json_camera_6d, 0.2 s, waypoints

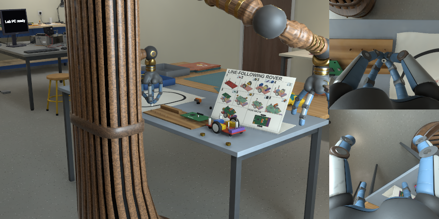R 631 30 1735, 1 96 27, -64 -20 74, 195, tips 0 -110 179, 109 0 179, 0 109 179, -109 0 179. L -78 -52 2467, 1 96 27, -100 -1 9, 8, tips 0 13 178, 14 1 178, 0 -15 178, -14 0 178. Base. Camera 1467, -1 -96 -27
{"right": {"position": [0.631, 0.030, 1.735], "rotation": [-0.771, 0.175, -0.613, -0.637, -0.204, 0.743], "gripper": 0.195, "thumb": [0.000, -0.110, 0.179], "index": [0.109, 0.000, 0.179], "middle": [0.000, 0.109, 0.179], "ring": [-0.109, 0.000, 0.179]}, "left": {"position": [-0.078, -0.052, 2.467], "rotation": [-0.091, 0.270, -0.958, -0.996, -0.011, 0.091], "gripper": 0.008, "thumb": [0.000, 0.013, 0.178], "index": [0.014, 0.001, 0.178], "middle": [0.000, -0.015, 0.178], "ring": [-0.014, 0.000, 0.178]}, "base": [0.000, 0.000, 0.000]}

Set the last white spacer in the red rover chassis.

{"right": {"position": [0.631, 0.030, 1.735], "rotation": [-0.771, 0.176, -0.612, -0.637, -0.203, 0.744], "gripper": 0.195, "thumb": [0.000, -0.110, 0.179], "index": [0.109, 0.000, 0.179], "middle": [0.000, 0.109, 0.179], "ring": [-0.109, 0.000, 0.179]}, "left": {"position": [-0.059, -0.077, 2.444], "rotation": [-0.091, 0.268, -0.959, -0.996, -0.014, 0.090], "gripper": 0.000, "thumb": [0.000, 0.002, 0.172], "index": [-0.004, 0.000, 0.168], "middle": [0.000, 0.003, 0.169], "ring": [0.004, 0.000, 0.168]}, "base": [0.000, 0.000, 0.000]}
